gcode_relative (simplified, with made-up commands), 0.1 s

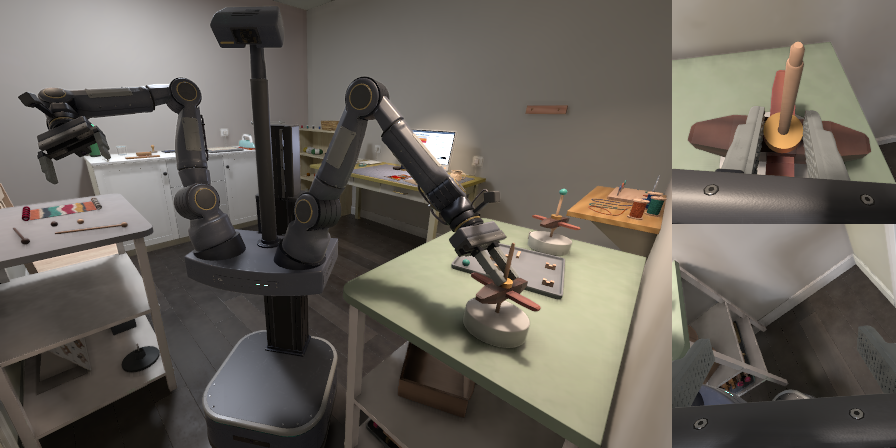R 332 -291 321, 50 66 -57, 51 -75 -42, 110. L 297 658 130, 65 50 -57, 61 -79 0, 29. Base. Camera 903 418 444, -92 -18 -35, -19 98 1

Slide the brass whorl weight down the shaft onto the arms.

T2 G91 G1 X0.1 Y-0.5 Z0.0 A0.0 B0.0 C0.0 S43.9
